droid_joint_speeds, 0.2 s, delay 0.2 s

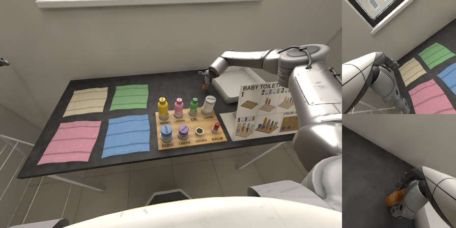R joints 76 52 -96 57 -107 37 -128, 796 -348 54, 0 0 -100, 97 -25 0, 53, tips 13 17 134, 26 86 135, 7 86 135, -11 43 71. L joints 19 86 19 128 85 -94 41, 498 455 427, 0 0 -100, -100 0 0, 104, tips 9 10 133, 25 -112 135, 7 -113 135, -11 -113 131. Torso joints 741. Base. Head -8 52. Camera 130 -9 632, 61 -9 -79, -14 -99 0

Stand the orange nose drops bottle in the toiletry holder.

[0.00, 0.00, 0.00, 0.00, 0.00, 0.00, 0.00, 0.59, 0.003, 0.007, 0.000, 0.000, -0.010, 0.000, 0.000, -0.014, 0.000, 0.000, 0.000, 0.000, 0.00, 0.00, 0.00, 0.00, 0.00, 0.00, 0.00, 0.00, 0.000, 0.000, 0.000, 0.000, 0.000, 0.000, 0.000, 0.000, 0.000, 0.000, 0.000, 0.000, 0.000, 0.000, 0.000, 0.00, 0.00, 0.00]
